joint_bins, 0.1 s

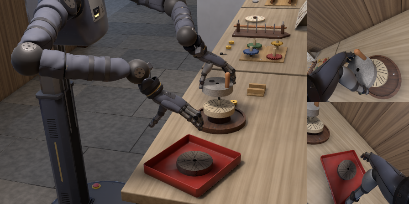R joints 29 79 -46 107 60 -43 25, 503 -406 151, 0 -1 -100, 99 15 0, 96, tips 15 -29 113, 21 122 114, 4 123 115, -13 123 111, -29 119 91. L joints 71 0 -89 74 35 -92 99, 584 -57 145, -1 0 -100, -91 -41 1, 96, tips 16 10 123, 22 -114 119, 4 -113 121, -13 -108 121, -28 -106 101. Torso joints 831. Camera 788 -1635 859, -25 86 -44, 97 24 -6

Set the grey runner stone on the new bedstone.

128 128 128 128 128 128 128 255 128 128 128 128 128 128 128 128 128 128 128 128 128 128 128 128 123 128 121 128 130 127 248 128 128 128 128 128 128 128 128 128 128 128 128 128 128 128 128
